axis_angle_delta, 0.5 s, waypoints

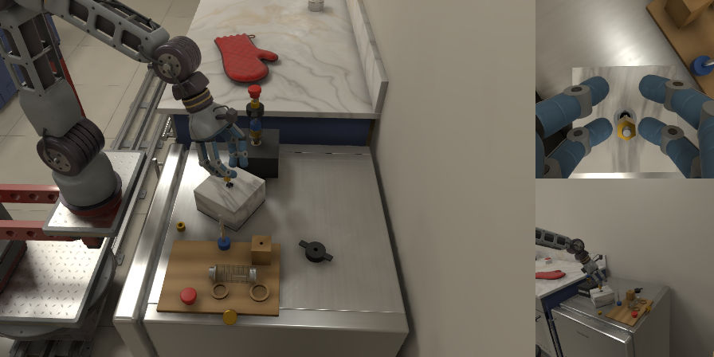R 767 -155 136, 39 -24 -89, -53 -85 0, 21, tips 18 -19 146, 18 19 147, -18 18 146, -18 -18 147. Base. Camera 872 -805 746, -3 71 -70, 100 4 0

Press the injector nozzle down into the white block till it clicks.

position: -0.4 0.2 -0.1; rotation: -0.09 0.69 -0.72 0.7; gripper: 0.4; thumb: 0.0 0.9 0.0; index: 0.0 -0.8 0.0; middle: 0.0 -0.8 0.0; ring: 0.0 0.8 0.0
base: 0.0 0.0 0.0
